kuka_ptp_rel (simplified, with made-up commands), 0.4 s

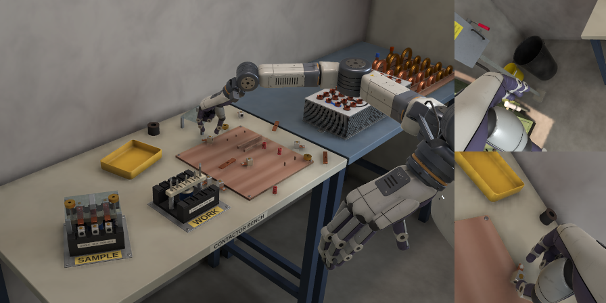R joints 99 73 -103 64 85 -48 16, 609 -646 54, 4 -1 -100, 93 -37 4, 17, tips 15 25 124, 15 69 126, 6 44 74, -10 40 66, -22 39 59. L joints 129 57 -84 88 91 -98 31, 527 336 390, 0 0 -100, -100 0 0, 96, tips 15 12 123, 21 -106 124, 4 -106 125, -13 -107 122, -28 -104 102. Torso joints 556. Base. Camera 836 895 904, -16 -84 -51, -99 17 3

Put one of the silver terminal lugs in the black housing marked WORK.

R: PTP_REL {A1 -0.32, A2 -0.02, A3 0.13, A4 -0.58, A5 0.49, A6 0.24, A7 -0.70}
R: GRIP(17.5)
L: PTP_REL {A1 0.01, A2 -0.05, A3 0.00, A4 0.01, A5 -0.01, A6 -0.02, A7 0.05}
